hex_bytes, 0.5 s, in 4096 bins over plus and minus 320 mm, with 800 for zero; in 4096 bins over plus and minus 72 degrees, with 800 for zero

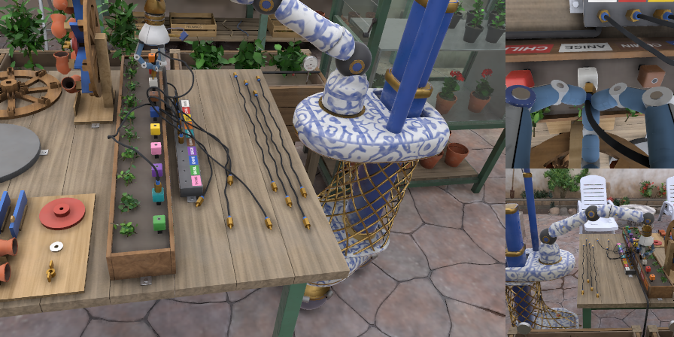R -258 659 1278, -4 99 -9, -33 -10 -94, 6, tips 0 -13 134, 8 6 130, -8 6 130. Base. Camera 805, 6 63 77, 100 -9 0

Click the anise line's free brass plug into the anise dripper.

8017FC82E800800800FFF800800800800800800800800800800800800
